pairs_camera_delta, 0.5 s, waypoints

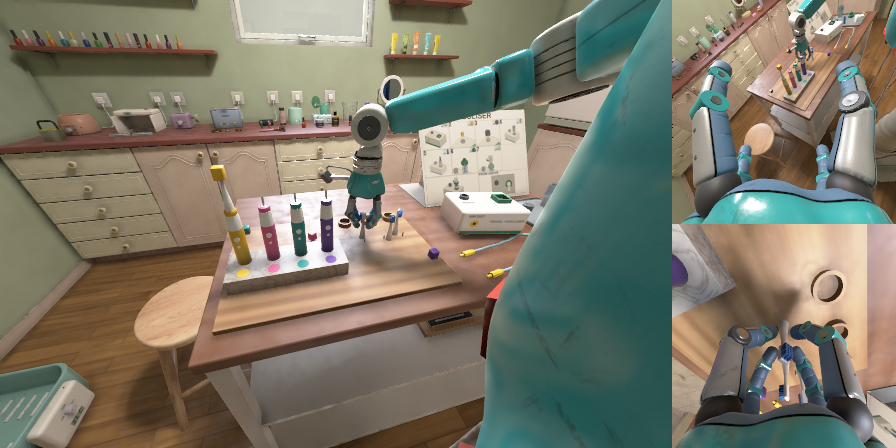R 65 -8 539, 0 84 55, 81 -32 49, 24, tips 0 -19 124, 19 0 123, 0 19 123, -19 0 123. L -356 -55 -45, 49 -9 87, 86 -15 -50, 126, tips 0 73 123, 73 0 123, 0 -73 123, -73 0 123. Base. Head -49 33. Camera 349, 0 -84 -55

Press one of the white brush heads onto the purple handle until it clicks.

R: position x=+0 y=+20 z=+12 rotation rx=-0.2 ry=-0.8 rz=-0.4 grip=-12 thumb thumb_x=+0 thumb_y=+6 thumb_z=+0 index index_x=-5 index_y=+0 index_z=+0 middle middle_x=+0 middle_y=-6 middle_z=+0 ring ring_x=+6 ring_y=+0 ring_z=+0 | L: position x=+0 y=+1 z=-1 rotation rx=+0.0 ry=+0.0 rz=+0.0 | base forward=-1 left=+0 turn_left=-0.1 | head pan=+0.2 tilt=-0.1
